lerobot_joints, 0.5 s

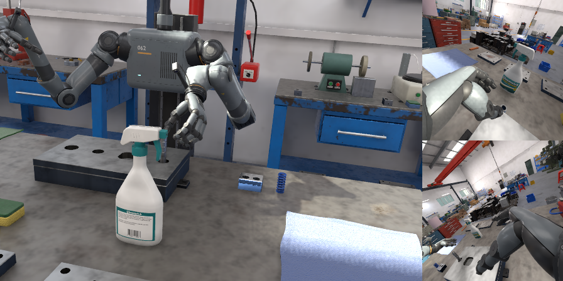R joints 24 31 33 117 83 -89 45, 544 -288 344, 7 92 -39, 99 -2 13, 96, tips 17 -13 122, 29 106 123, 6 107 125, -18 107 121. L joints 26 34 4 103 -157 74 -101, 687 247 184, 55 -49 -68, -63 -78 4, 45, tips 17 -16 124, 26 -77 125, 6 -78 125, -15 -78 121. Torso joints 610. Camera 1635 534 507, -93 -18 -32, -21 98 7
{"right_j1.pos": 24.3, "right_j2.pos": 30.5, "right_j3.pos": 32.8, "right_j4.pos": 117.1, "right_j5.pos": 83.3, "right_j6.pos": -89.3, "right_j7.pos": 45.2, "right_grip.pos": 100, "right_thumb_x.pos": 16.8, "right_thumb_y.pos": -12.7, "right_thumb_z.pos": 121.9, "right_index_x.pos": 29.1, "right_index_y.pos": 106.0, "right_index_z.pos": 123.5, "right_middle_x.pos": 5.6, "right_middle_y.pos": 107.0, "right_middle_z.pos": 124.6, "right_ring_x.pos": -18.0, "right_ring_y.pos": 106.8, "right_ring_z.pos": 121.1, "left_j1.pos": 25.8, "left_j2.pos": 34.1, "left_j3.pos": 4.0, "left_j4.pos": 102.5, "left_j5.pos": -157.0, "left_j6.pos": 73.6, "left_j7.pos": -101.4, "left_grip.pos": 47, "left_thumb_x.pos": 16.7, "left_thumb_y.pos": -16.1, "left_thumb_z.pos": 123.9, "left_index_x.pos": 26.3, "left_index_y.pos": -77.4, "left_index_z.pos": 125.0, "left_middle_x.pos": 5.6, "left_middle_y.pos": -78.2, "left_middle_z.pos": 124.9, "left_ring_x.pos": -15.4, "left_ring_y.pos": -78.4, "left_ring_z.pos": 120.8, "t1.pos": 610.0}

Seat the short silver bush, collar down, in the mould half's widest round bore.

{"right_j1.pos": 24.4, "right_j2.pos": 30.5, "right_j3.pos": 32.7, "right_j4.pos": 117.1, "right_j5.pos": 83.3, "right_j6.pos": -89.3, "right_j7.pos": 45.2, "right_grip.pos": 100, "right_thumb_x.pos": 16.8, "right_thumb_y.pos": -12.7, "right_thumb_z.pos": 121.9, "right_index_x.pos": 29.1, "right_index_y.pos": 105.9, "right_index_z.pos": 123.5, "right_middle_x.pos": 5.6, "right_middle_y.pos": 107.0, "right_middle_z.pos": 124.6, "right_ring_x.pos": -18.0, "right_ring_y.pos": 106.8, "right_ring_z.pos": 121.1, "left_j1.pos": 52.4, "left_j2.pos": 38.6, "left_j3.pos": -20.4, "left_j4.pos": 76.3, "left_j5.pos": -158.2, "left_j6.pos": 85.9, "left_j7.pos": -94.7, "left_grip.pos": 47, "left_thumb_x.pos": 16.8, "left_thumb_y.pos": -15.9, "left_thumb_z.pos": 123.9, "left_index_x.pos": 26.7, "left_index_y.pos": -77.4, "left_index_z.pos": 125.0, "left_middle_x.pos": 5.6, "left_middle_y.pos": -77.9, "left_middle_z.pos": 124.9, "left_ring_x.pos": -15.8, "left_ring_y.pos": -78.4, "left_ring_z.pos": 120.8, "t1.pos": 610.1}
